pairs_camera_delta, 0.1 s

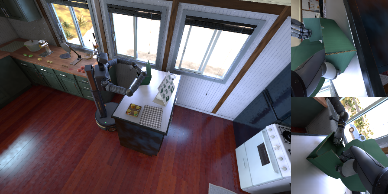R -14 -271 1873, 24 50 83, -24 -80 55, 2, tips 15 37 123, 21 54 123, 5 54 126, -12 56 122, -28 57 110. L -50 -372 2121, 65 36 67, -26 -73 64, 3, tips 2 -38 122, 21 -56 124, 4 -57 124, -12 -57 122, -27 -57 109. Base. Camera 1327, 4 -68 -73

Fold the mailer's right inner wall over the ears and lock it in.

R: position x=+7 y=+19 z=-18 rotation rx=+0.1 ry=+0.0 rz=+0.2 grip=+6 thumb thumb_x=+0 thumb_y=-3 thumb_z=-1 index index_x=+0 index_y=+5 index_z=+0 middle middle_x=+0 middle_y=+3 middle_z=-1 ring ring_x=+0 ring_y=+3 ring_z=+0 little little_x=+0 little_y=+4 little_z=-1 | L: position x=-1 y=+6 z=+9 rotation rx=+0.3 ry=+0.3 rz=+0.3 grip=-3 thumb thumb_x=+10 thumb_y=-35 thumb_z=-18 index index_x=-1 index_y=+16 index_z=-7 middle middle_x=+0 middle_y=+9 middle_z=-5 ring ring_x=+0 ring_y=+5 ring_z=-2 little little_x=+0 little_y=+2 little_z=-1 | base forward=+0 left=+0 turn_left=+0.0
